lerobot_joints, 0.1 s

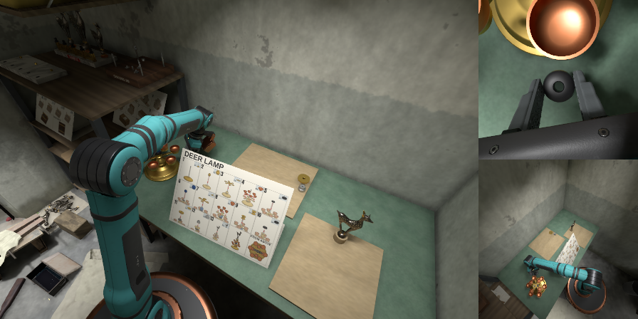R joints 1 11 103 20 82 46, 683 60 50, -25 34 -91, 80 60 0, 36. Camera -76 -372 805, 72 16 -67, 24 -97 2
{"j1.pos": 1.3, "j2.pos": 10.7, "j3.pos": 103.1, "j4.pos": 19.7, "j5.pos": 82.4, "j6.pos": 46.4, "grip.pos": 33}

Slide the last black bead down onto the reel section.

{"j1.pos": 2.1, "j2.pos": 8.7, "j3.pos": 98.7, "j4.pos": 19.0, "j5.pos": 88.3, "j6.pos": 47.8, "grip.pos": 22}
